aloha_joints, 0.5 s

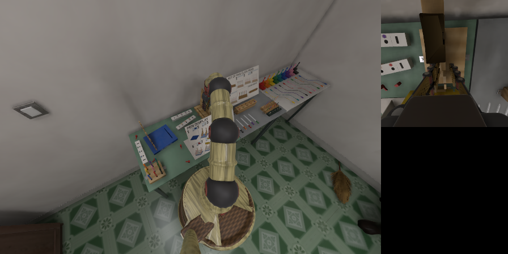R joints 37 54 19 55 0 51 -33, 641 -463 76, 1 0 -100, -8 -100 0, 27. Torso joints 249. Camera 39 143 970, 46 -33 -82, -58 -82 0
[0.651, 0.936, 0.331, 0.965, 0.009, 0.897, -0.576, 0.20, 0.249]

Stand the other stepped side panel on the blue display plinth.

[0.652, 0.940, 0.328, 0.961, 0.009, 0.902, -0.576, 0.00, 0.249]
